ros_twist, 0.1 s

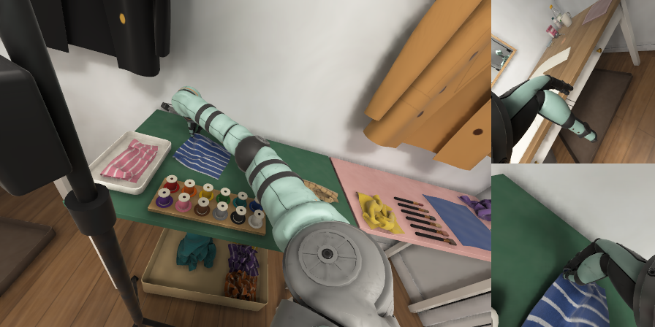R 684 -556 42, 3 2 -100, 27 -96 -1, 0, tips 11 30 105, 18 40 105, 2 39 105. L 667 220 168, 0 0 -100, -99 -16 0, 81, tips 13 10 103, 18 -89 104, 3 -89 105. Base. Head -55 30. Camera 213 -75 499, 31 -71 -63, -78 -57 26

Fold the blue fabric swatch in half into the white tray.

right_twist: {linear: {x: 0.050, y: 0.006, z: -0.032}, angular: {x: -0.03, y: 0.00, z: 0.22}}
right_gripper: {position: 0.000}
right_thumb: {thumb_x: 0.000, thumb_y: 0.000, thumb_z: 0.000}
right_index: {index_x: 0.000, index_y: 0.000, index_z: 0.000}
right_middle: {middle_x: 0.000, middle_y: 0.000, middle_z: 0.000}
left_twist: {linear: {x: 0.000, y: 0.000, z: 0.000}, angular: {x: 0.00, y: 0.00, z: 0.00}}
left_gripper: {position: 0.081}
left_thumb: {thumb_x: 0.000, thumb_y: 0.000, thumb_z: 0.000}
left_index: {index_x: 0.000, index_y: 0.000, index_z: 0.000}
left_middle: {middle_x: 0.000, middle_y: 0.000, middle_z: 0.000}
cmd_vel: {linear: {x: 0.000, y: 0.000}, angular: {z: 0.00}}
head: {pan: 0.00, tilt: 0.00}
